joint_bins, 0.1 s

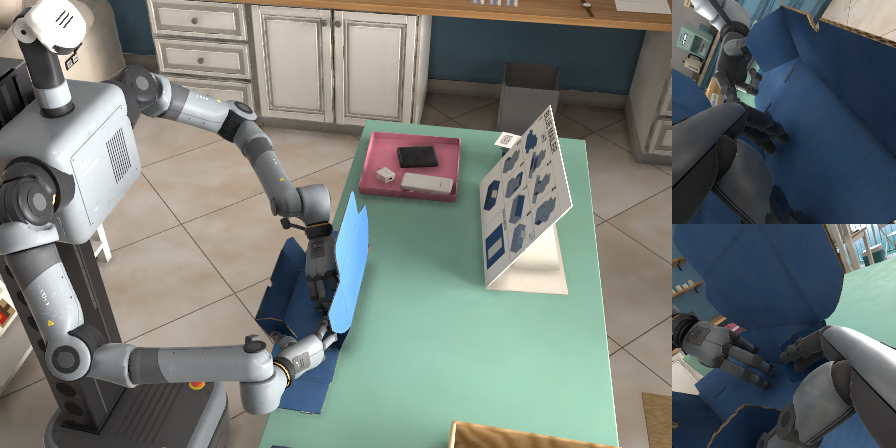R joints 22 30 -15 78 104 -65 -6, 566 -98 831, -38 83 -40, 90 44 6, 96, tips 17 -11 123, 29 104 124, 6 105 125, -13 41 67. L joints 38 45 -54 100 64 -43 -41, 588 56 799, 35 -2 -93, -9 99 -5, 82, tips 15 4 123, 28 -95 124, 6 -94 125, -13 -41 65. Torso joints 632. Base. Camera 913 -1076 1985, -20 74 -64, 97 25 -2

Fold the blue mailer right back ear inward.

131 126 128 122 129 125 124 255 128 128 128 128 128 128 128 128 128 128 128 128 128 128 128 128 127 128 129 208 128 128 128 128 128 128 128 128 128 128 128 128 128 128 128 128
